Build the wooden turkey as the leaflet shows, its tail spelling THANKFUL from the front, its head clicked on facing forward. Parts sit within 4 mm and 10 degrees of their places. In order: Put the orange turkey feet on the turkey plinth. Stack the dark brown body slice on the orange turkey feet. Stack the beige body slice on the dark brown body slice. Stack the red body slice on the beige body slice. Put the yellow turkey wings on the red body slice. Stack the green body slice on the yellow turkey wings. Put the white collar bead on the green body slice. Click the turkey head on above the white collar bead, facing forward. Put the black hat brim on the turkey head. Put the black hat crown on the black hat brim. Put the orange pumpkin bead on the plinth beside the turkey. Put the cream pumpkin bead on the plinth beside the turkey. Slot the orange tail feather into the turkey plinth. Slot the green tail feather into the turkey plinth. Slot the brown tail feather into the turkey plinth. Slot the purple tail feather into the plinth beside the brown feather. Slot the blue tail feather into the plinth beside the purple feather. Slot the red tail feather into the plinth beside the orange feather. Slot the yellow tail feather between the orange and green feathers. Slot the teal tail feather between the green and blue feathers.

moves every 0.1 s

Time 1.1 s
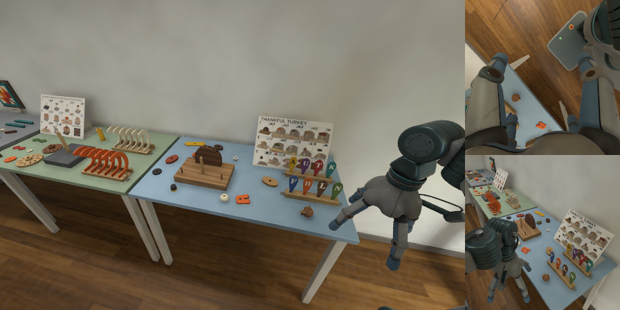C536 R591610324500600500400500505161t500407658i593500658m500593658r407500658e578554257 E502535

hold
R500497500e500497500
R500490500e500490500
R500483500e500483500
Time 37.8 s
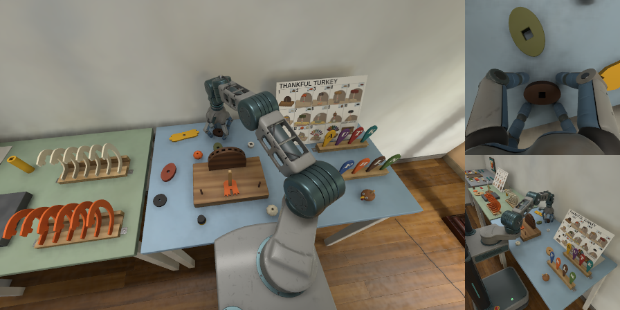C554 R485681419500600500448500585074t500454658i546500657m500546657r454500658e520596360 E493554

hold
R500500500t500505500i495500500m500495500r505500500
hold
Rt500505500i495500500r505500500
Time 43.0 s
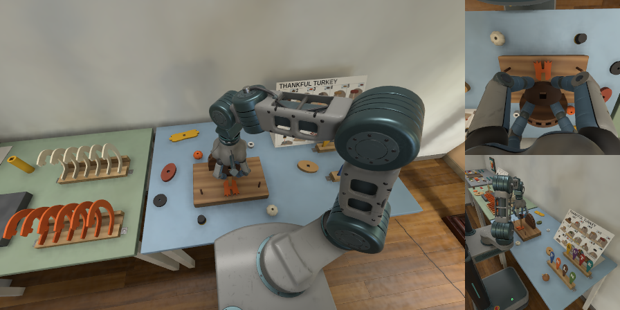C554 R499641338500600500422500562051t500466657i535500657m500536657r465500657e554551300 E493554

R500520500
R500527499
R501532499
R501535500
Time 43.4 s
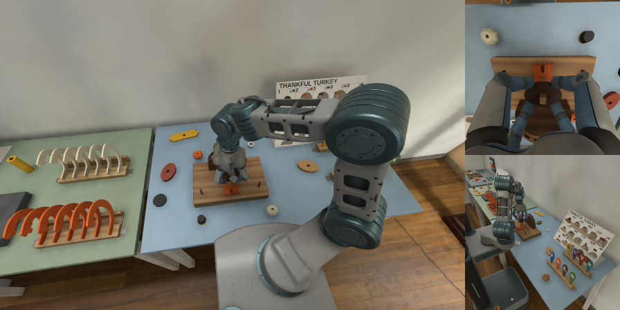C554 R499652338501600500422500562051t500466657i535500657m500536657r465500657e551553302 E493554

R501535499
R501532499
R501527499
R501518499
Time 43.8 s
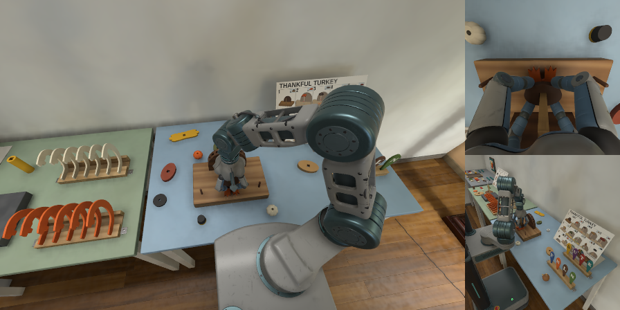C554 R499666338500600500422500562051t500466657i535500657m500536657r465500657e545556306 E493554

R501510499t500507498i489500496m500489496r512500496
Rt500502499i496500499m500496499r504500499
Rt500499500i501500500m500501500r499500500
Rt500497500i503500500m500503500r497500500
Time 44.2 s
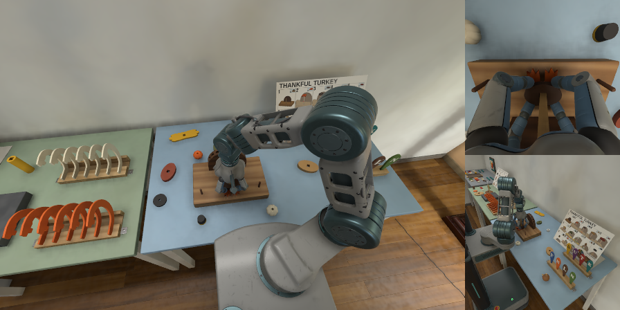C554 R499668338500600500422500562053t500465657i536500657m500537657r464500657e544557306 E493554

Rt500495500i505500500m500505500r495500500
Rt500490500i510500500m500509500r491500500
Ri507500500m500509500
Rm500504500r495500500
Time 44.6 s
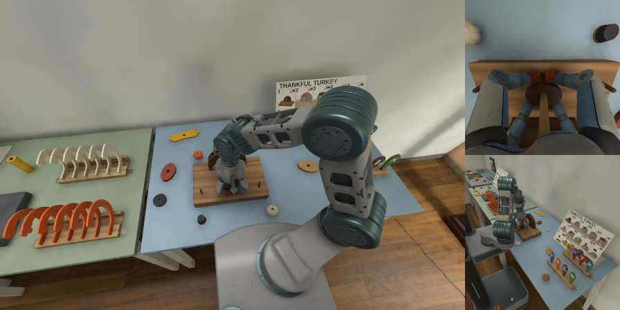C554 R499668338501600500422500562070t500456657i544500657m500545657r456500658e544557307 E493554

hold
hold
R499497500
R500492500
R500481500
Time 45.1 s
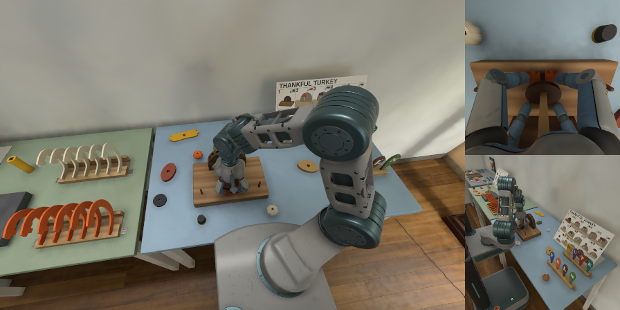C554 R499667338501600500422500562073t500454657i545500657m500546657r454500658e545556306 E493554

R500470501
R500462501e515492488
R501458501
R506460500499501500500
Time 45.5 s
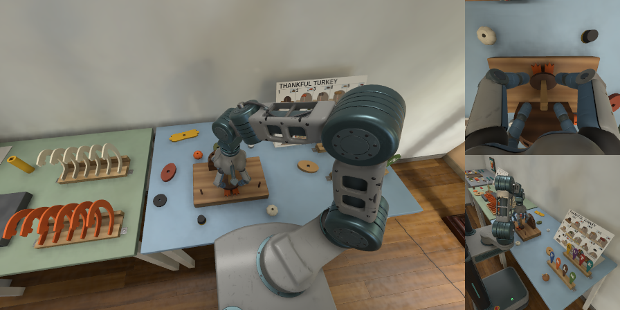C554 R499652338500600500422500562073t500454657i545500657m500546657r454500658e551553301 E493554

R512466503499502500500t500494500i507500500m500506500r494500500
R526479506500504499500t500492500i508500500m500507500r492500500
R539492508500505499500
R548505510500506500500i504500500
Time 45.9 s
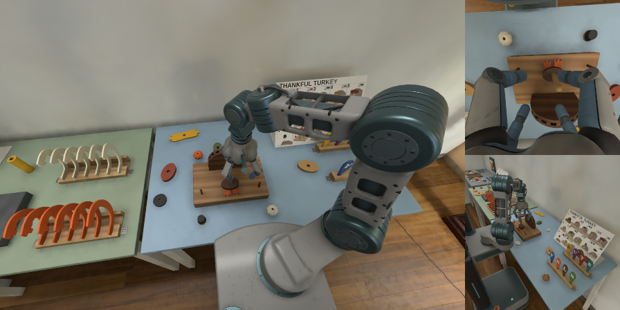C554 R510642340500600500425500566086t500447657i552500657m500552657r448500658e560550296 E493554

R550513512500506500500
R550518515500506499500
R548520517500507499500
R548521518500507500500
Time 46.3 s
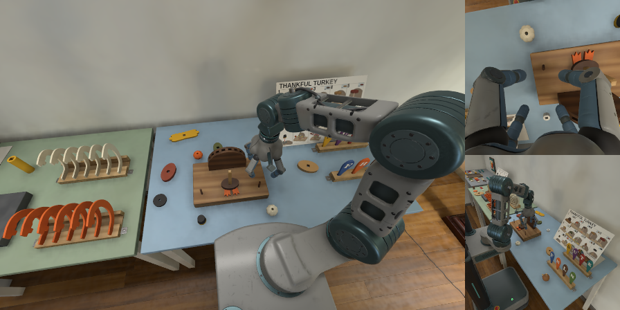C554 R531649346500600500431500573088t500446657i553500657m500553657r447500657e566549294 E493554

R548522518500507500500
R548522518500507500500e507509508
R548521517500506499500
R548520516501506499500
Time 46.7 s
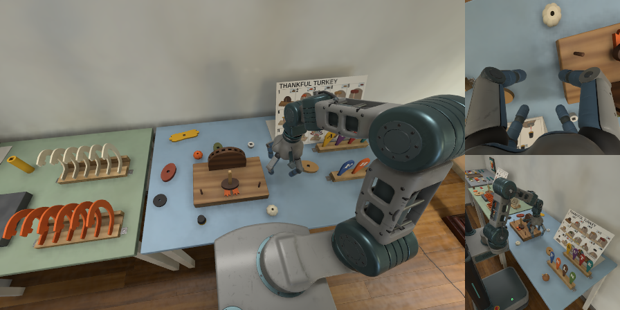C554 R552658353500600499439501579088t500446657i553500657m500553657r447500657e570552298 E493554

R548521518501507500500
R548522518501507500500
R548521516501506500500
R546520516501506499500
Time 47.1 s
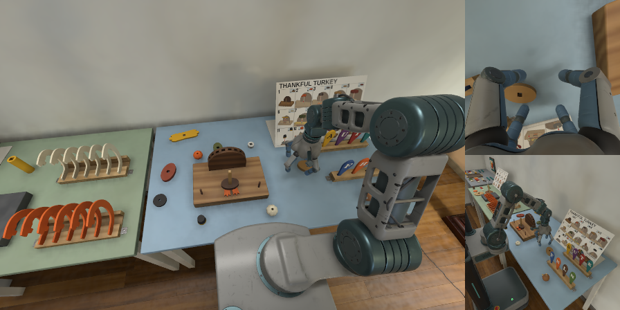C554 R572667360499600499446500584088t500446657i553500657m500553657r447500657e576556305 E493554

R542519516500506499500
R531514512500505499500
R520509508
R510503503501501500500
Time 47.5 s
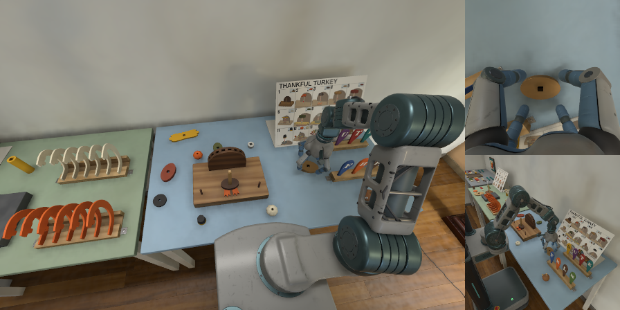C554 R586674365500600499452501588088t500446657i553500657m500553657r447500657e581561312 E493554

R503501501501501500500
hold
hold
hold
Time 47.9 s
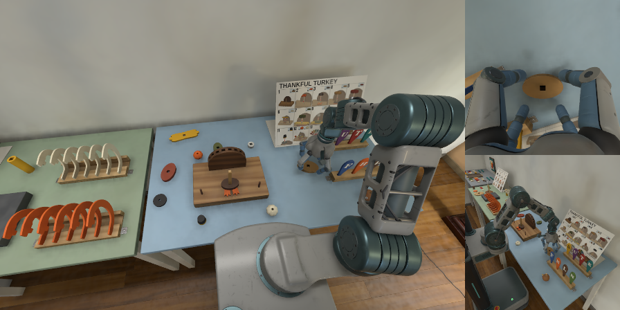C554 R587674366500600500453500588088t500446657i553500657m500553657r447500657e582561312 E493554

hold
R499504500
R499509500500499500500
R499514500
R499516501e501511507
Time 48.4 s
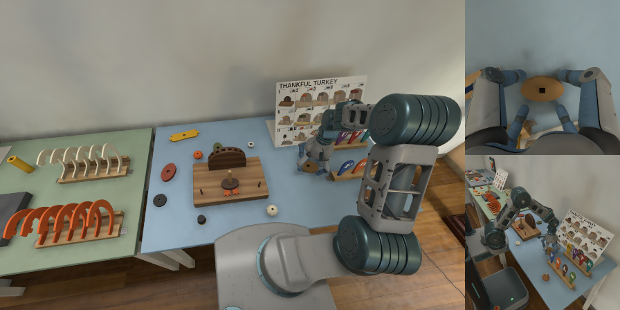C554 R587678366500600500452500588088t500446657i553500657m500553657r447500657e582563314 E493554

R499512501
R500507500
R500503500
R500501500500499500500
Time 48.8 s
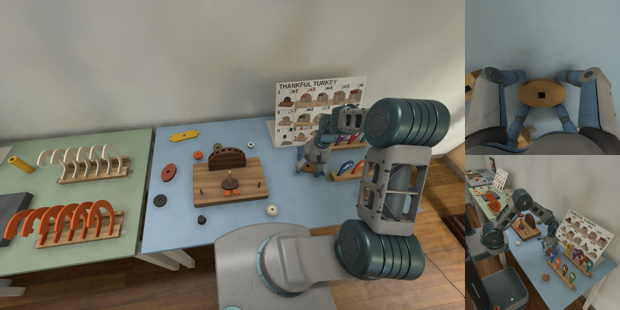C554 R587682366500600500452500588088t500446657i553500657m500553657r447500657e582566315 E493554

hold
Rt500505500i495500500m500495500r505500500
hold
Rr505500500
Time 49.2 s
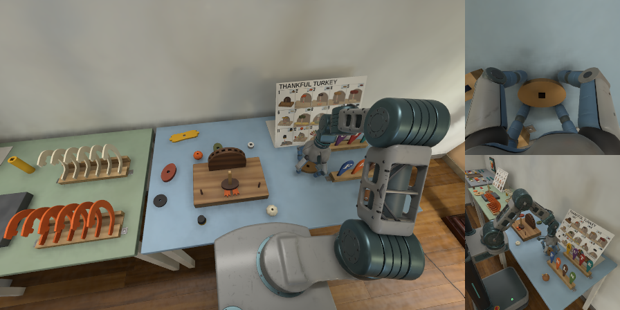C554 R587682366500600500451500587081t500450657i550500657m500550657r449500658e582566315 E493554

Rt500505500i495500500m500495500r505500500
Ri495500500m500495500r505500500
Rt500504500i495500500r505500500
Rt500504500i495500500m500495500r505500500
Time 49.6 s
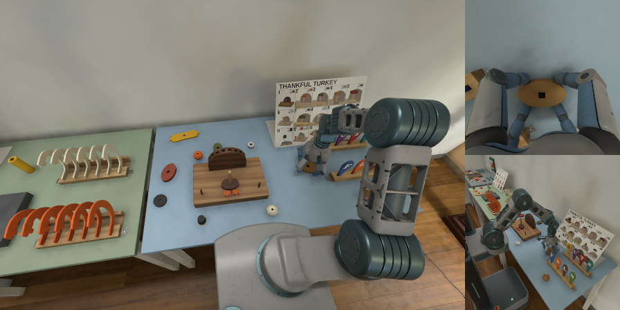C554 R587682366500600500451500587072t500455657i545500657m500545657r455500658e582566315 E493554

Rt500504500i495500500m500495500r505500500
Rt500504500i495500500r505500500
Rt500501500i497500500m500498500r503500499
Rt500505499i492500498m500492498r509500498
Rt500509498i486500496m500486496r515500496
Rt500510497i484500495m500484495r517500495
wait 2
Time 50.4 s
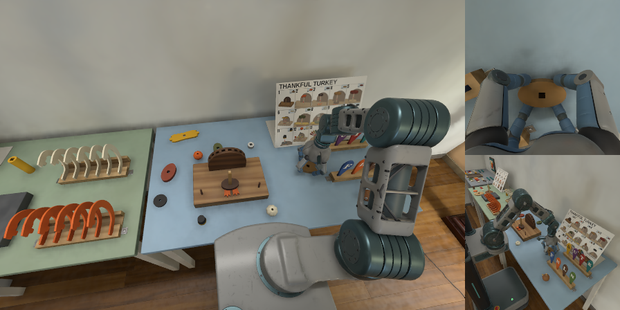C554 R587682366500600500451500587064t500458657i541500657m500541657r458500657e582566315 E493554

R499496500
R496491499
R488485496500499500500
R478480493500497500500
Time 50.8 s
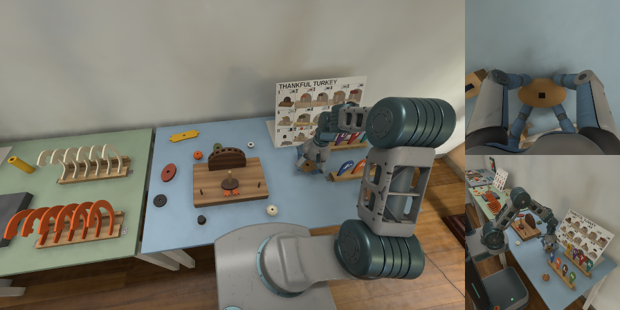C554 R583677365500600500451500587064t500458657i541500657m500541657r458500657e581564313 E493554

R467476490500495499500
R459474488500494500500
R454474486499494500500
R453475485499494500500
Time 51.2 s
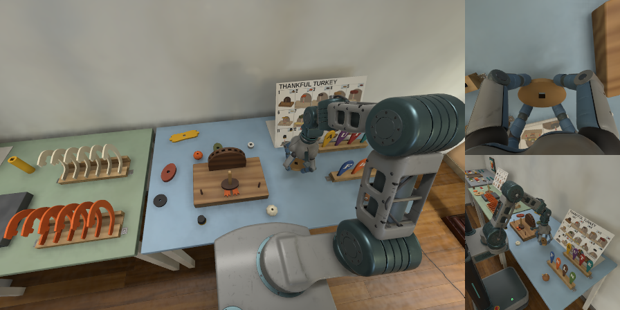C554 R566666360501600500443500582064t500458657i541500657m500541657r458500657e574557305 E493554

R453475486499494500500
R453475486500494501500e489493482
R454475486500494501500
R454475485499494500500
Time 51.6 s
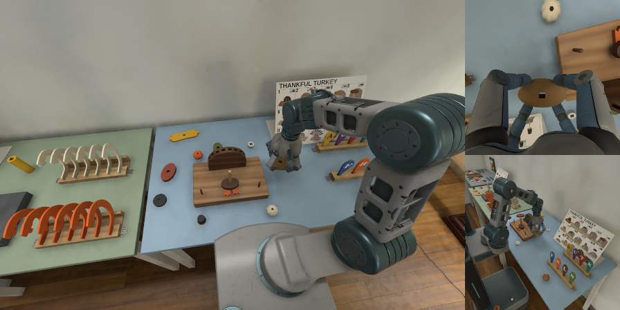C554 R548656355500600501437500578064t500458657i541500657m500541657r458500657e569552298 E493554

R453475486499493500500
R453475487499493500500
R454474486499494500500
R454475486500494501500
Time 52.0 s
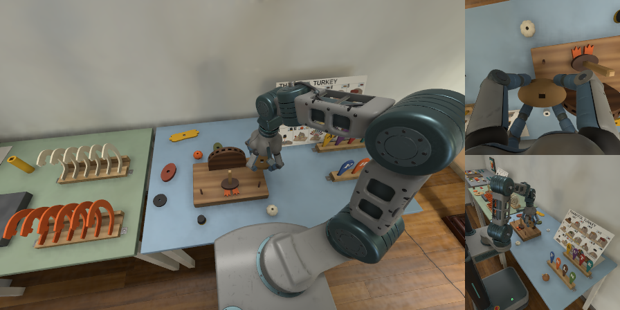C554 R528645349501600500430501572064t500458657i541500657m500541657r458500657e565550295 E493554

R453478485500494501500
R452482485499494500500
R453490485499494500500
R457497485499494500500
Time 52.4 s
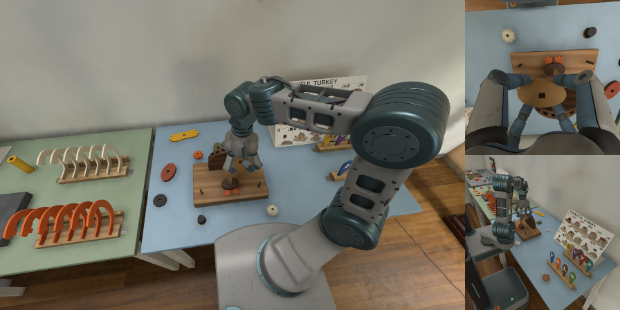C554 R506638342501600500423501564064t500458657i541500657m500541657r458500657e559549298 E493554

R469502487500496500500e484505506
R480503492500497501500e489505502
R491503496
hold
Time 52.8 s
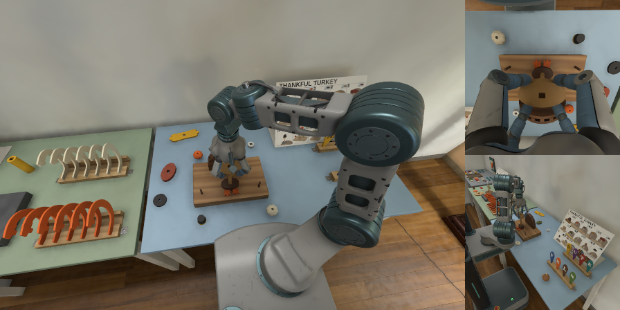C554 R498639339501600500421501561064t500458657i541500657m500541657r458500657e554551300 E493554

hold
hold
hold
hold
hold
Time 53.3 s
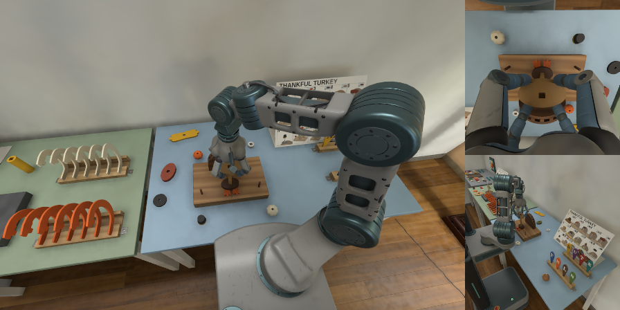C554 R498639339500600500421500561064t500458657i541500657m500541657r458500657e554551300 E493554

R500502500
R500504500
R500507500
R501511499
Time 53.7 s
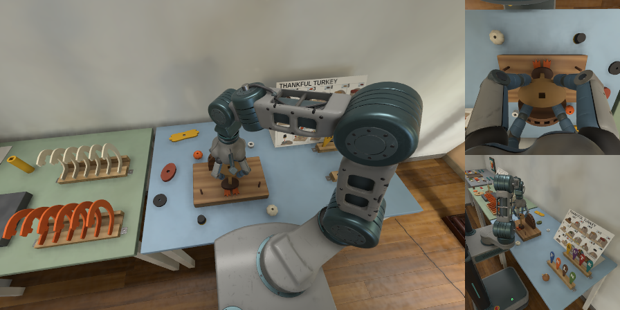C554 R498641339500600500421500561064t500458657i541500657m500541657r458500657e554551300 E493554

R501519499
R500526500
R500532501
R500535500
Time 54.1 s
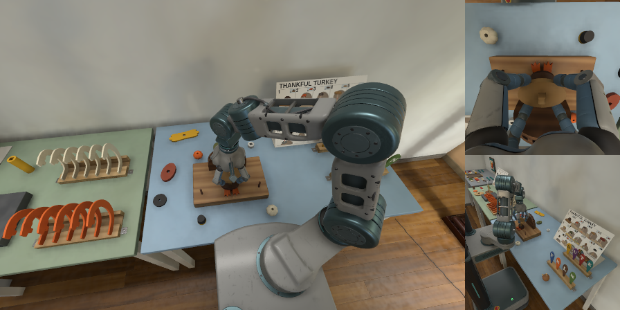C554 R498653339501600499421501561064t500458657i541500657m500541657r458500657e550553303 E493554

R500533500
R500528500
R501519500
R500511500t500507498i489500497m500489497r512500496
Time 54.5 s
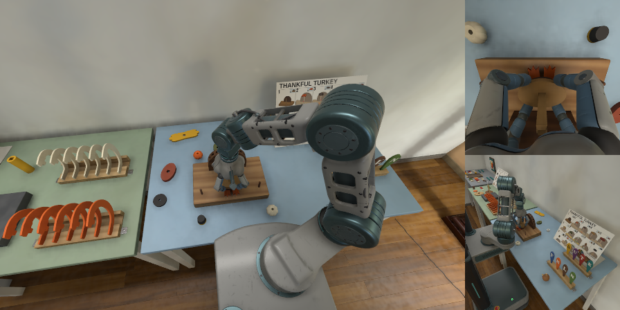C554 R498664339500600500421501561064t500458657i541500657m500541657r458500657e546555306 E493554

R500504500t500502499i496500499m500496499r504500499
Rt500499500i501500500m500501500r499500500
Rt500497500i503500500m500503500r497500500
Rt500495500i505500500m500505500r495500500
R500500500t500490500i510500500m500510500r490500500
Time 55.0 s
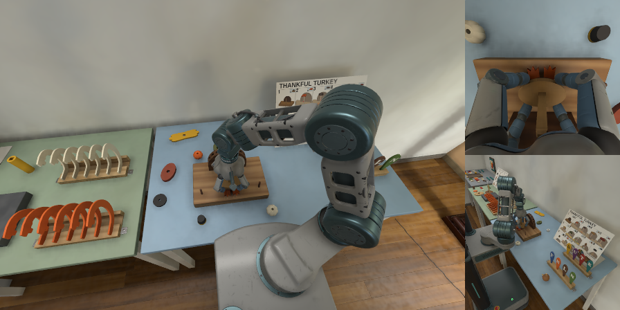C554 R498664339500600500421500561071t500455657i544500657m500544657r455500657e545556306 E493554

Rt500493500i508500500m500508500r492500500
Rt500496501r495500500
Ri502500500
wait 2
R500497500
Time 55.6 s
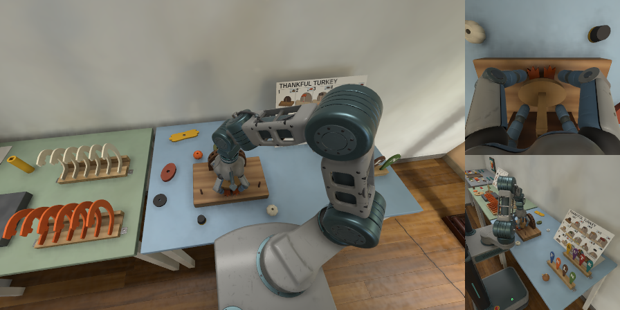C554 R498664339500600500421500561085t500448658i552500657m500552657r448500657e545556306 E493554

R500492500
R500482500
R500472500
R500464500500499500500
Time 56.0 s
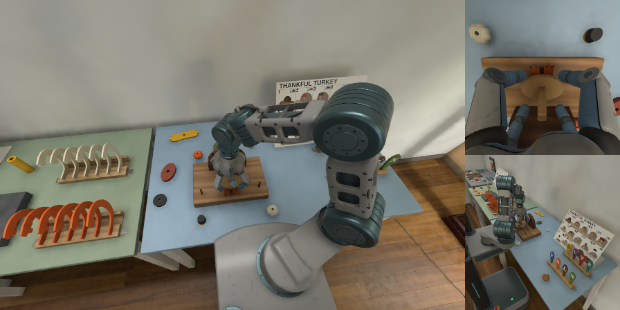C554 R498657339500600500421500561086t500448658i552500657m500552657r448500657e549553304 E493554

R498461499
R491467497500496500500
R484477495500493500500t500499500i502500500m500502500r498500500e496501498
R473491494500488499500
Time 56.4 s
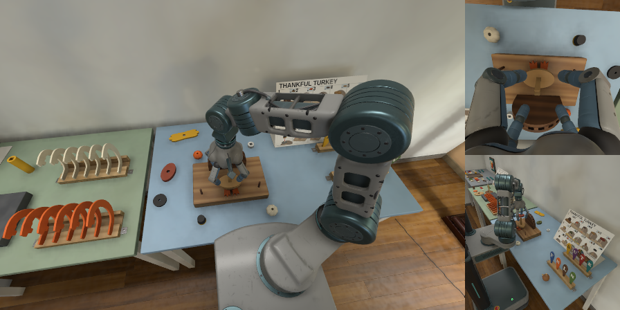C554 R495643337500600500418500557086t500448658i552500657m500552657r448500657e552551301 E493554

R464503492500484499500
R459512496500482500500
R459515500500482501500
R460516506500482501500
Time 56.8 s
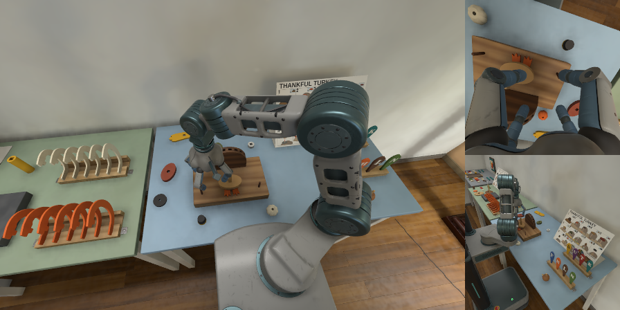C554 R479647336500600500406500534088t500447658i553500657m500554657r447500657e539555307 E493554

R461518511500482500500
R462519516500482500500
R464519518500482501500
R465519519500481501500
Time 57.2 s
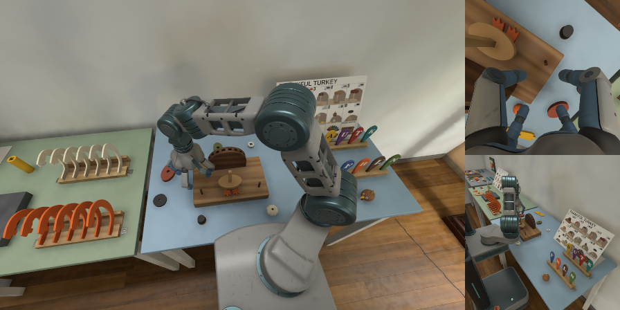C554 R462655342501600499400501508088t500447658i553500657m500554657r447500657e523562316 E493554

R465519519501481501500e467523516
R464519519501482501500
R465520519501482501500
R465521520501482501500
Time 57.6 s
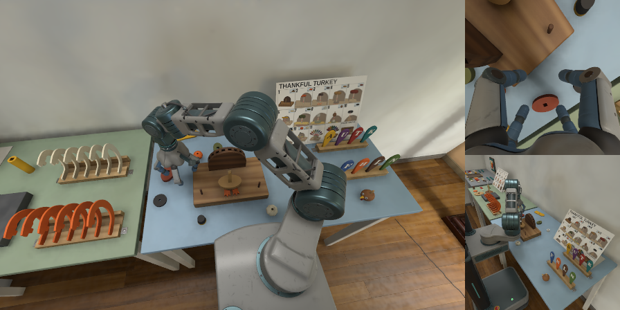C554 R447663350501600499402501480088t500447658i553500657m500554657r447500657e508572324 E493554

R465521520501482501500
R467519518500483501500
R470518517500484501500
R478514513501488501500
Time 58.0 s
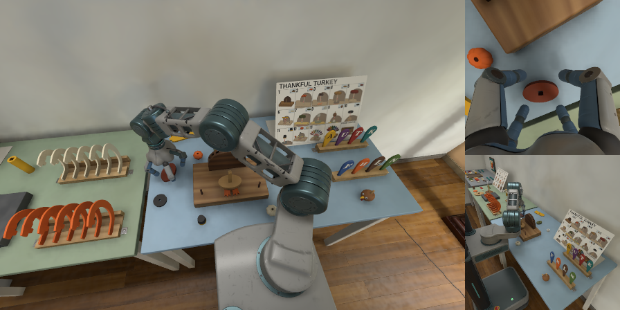C554 R433672358501600499410500456088t500447658i553500657m500554657r447500657e495582331 E493554

R486509509501492501500
R494503505
hold
hold
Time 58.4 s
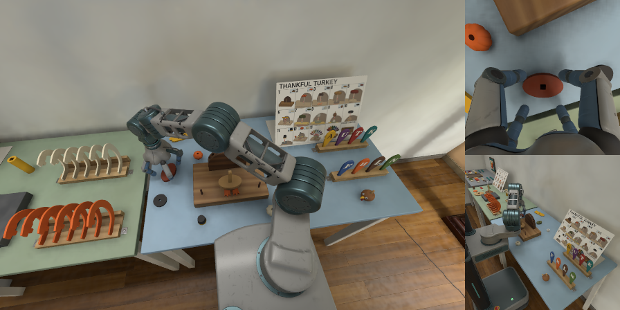C554 R429674361500600500414500449088t500447658i553500657m500554657r447500657e491585332 E493554

hold
R500500500
hold
hold
R500505500
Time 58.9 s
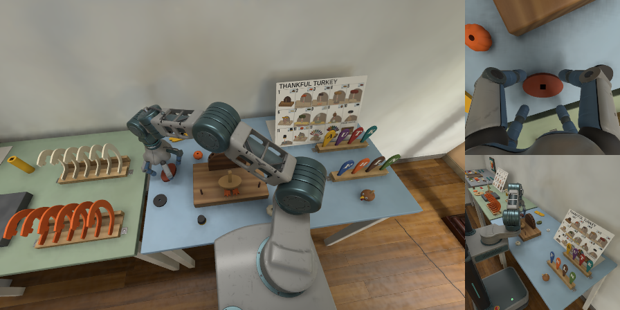C554 R429674361500600500414500449088t500447658i553500657m500554657r447500657e491585332 E493554

R501510499
R501515499
R501517499
R500513500
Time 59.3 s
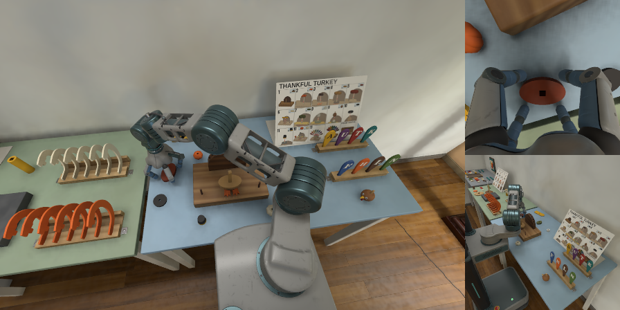C554 R430681360500600500414500449088t500447658i553500657m500554657r447500657e490587333 E493554

R500507500
hold
hold
hold
Rt500505500i495500500m500495500r505500500
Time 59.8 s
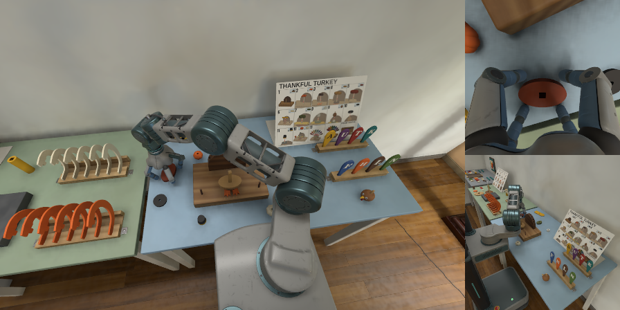C554 R430682360500600500414500449088t500447658i553500657m500553657r447500657e490588333 E493554

hold
Rt500505500r505500500
Rt500505500i495500500m500496500r505500500
Rt500505500i495500500m500496500r505500500
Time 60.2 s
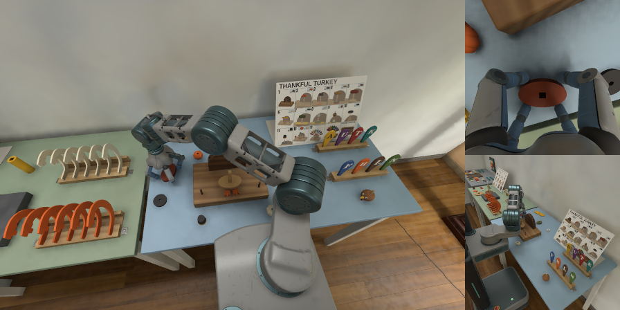C554 R430682360500600500414500449077t500453658i549500657m500549657r452500658e490588333 E493554

Rt500506500m500496500r505500500
Rt500506500i495500500m500496500r505500500
Rt500506500i495500500m500496500r505500500
Rt500503500m500496500r505500500
Ri499500500m500499500r501500499
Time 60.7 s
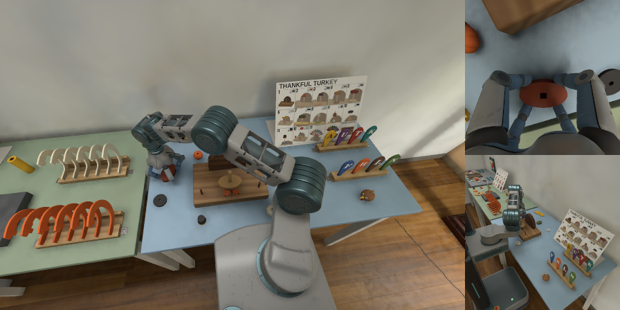C554 R430682360500600500414500449066t500459658i543500657m500545657r457500657e490588333 E493554

Rt500506498i494500499m500493499r507500498
Rt500510497i488500497m500487497r513500496
Rt500512496i484500495m500483495r517500495
hold
hold
Ri486500496m500485496
Rt500510497
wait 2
R501496500
R503492499501501500500
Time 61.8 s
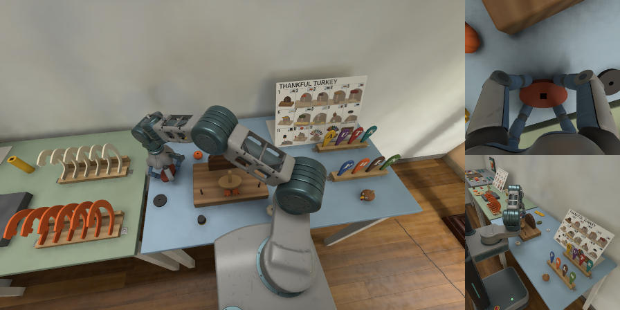C554 R430681360500600500414500449064t500461657i541500657m500543657r458500657e490588333 E493554

R508485497501505500500e510493495
R515478494500508500500
R524474491499512500500
R530472489500516500500
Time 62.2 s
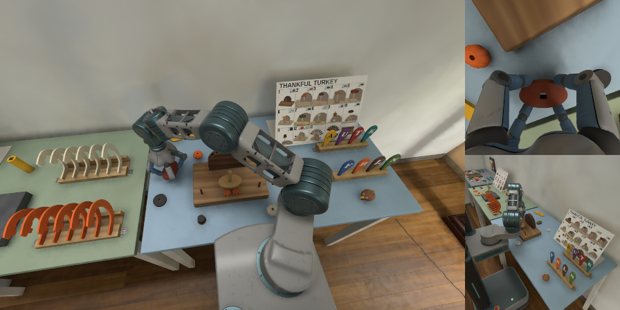C554 R436672358500600500409500460064t500461657i541500657m500543657r458500657e497581330 E493554

R533472487500518500500
R535472487499518499500
R535473487499518499500
R535473487499519499500
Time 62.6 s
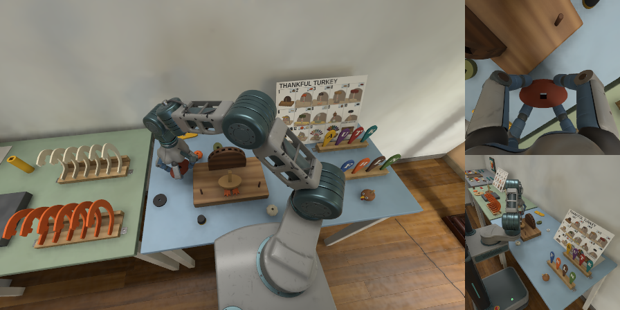C554 R450661352500600501401500485064t500461657i541500657m500543657r458500657e512570323 E493554

R535472487500519500500
R535472488500518500500
R536473488499518499500
R536473488499518499500
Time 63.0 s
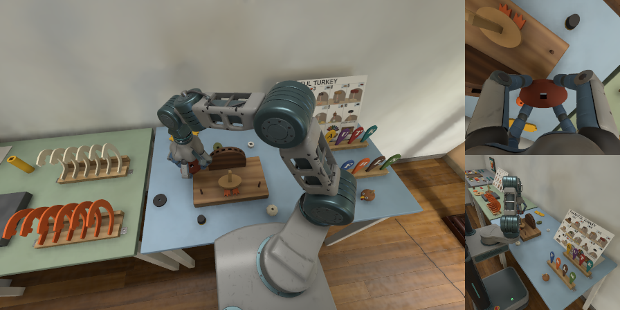C554 R465649347499600501401499513064t500461657i541500657m500543657r458500657e527560316 E493554

R536474489499518499500
R537476489499518500500
R539480490499518500500
R541484491499518499500e534491479
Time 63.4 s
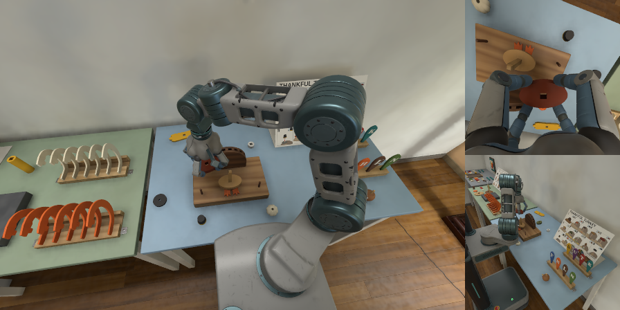C554 R481639342499600501408499539064t500461657i541500657m500543657r458500657e542553308 E493554

R540492492499518499500
R537499492500516499500
R528503495500511499500
R518504497499507500500
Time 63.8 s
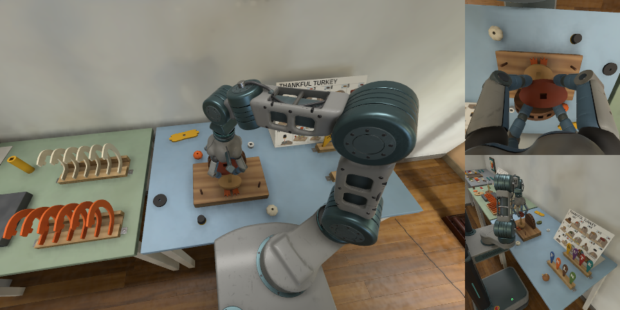C554 R496638339500600501419499559064t500461657i541500657m500543657r458500657e553551300 E493554

R508503499499504500500m499484496
hold
R500500500
Rm499484496
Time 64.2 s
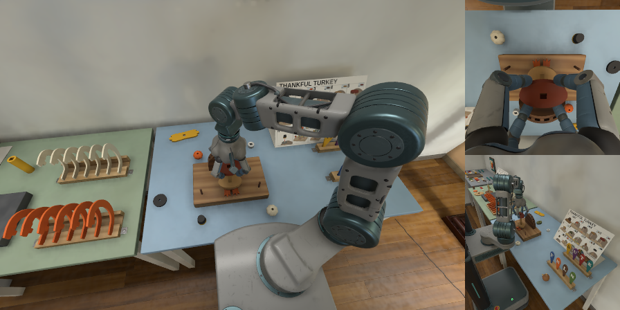C554 R498638338500600500421500562064t500461657i541500657m500543657r458500657e555550299 E493554

Rm499484495
Rm499484495
Rm499484495
Rm499484496
Rm499484496
Rm499484496
Rm499484496
R501502500m499484496
R502504500500501500500m498484495
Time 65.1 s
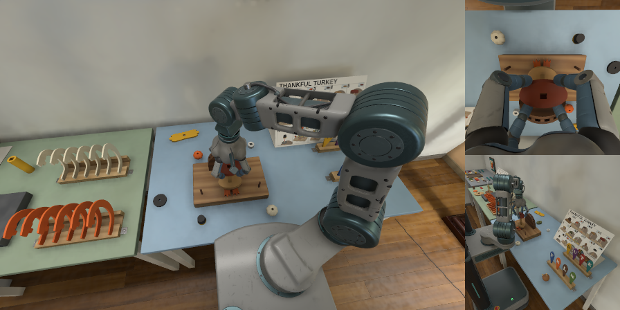C554 R498639338500600500421500562064t500461657i541500657m500543657r458500657e555550299 E493554

R502507500m498484495
R501509500m498484495
R501513500m498484496
R500518500m498484496r516500496
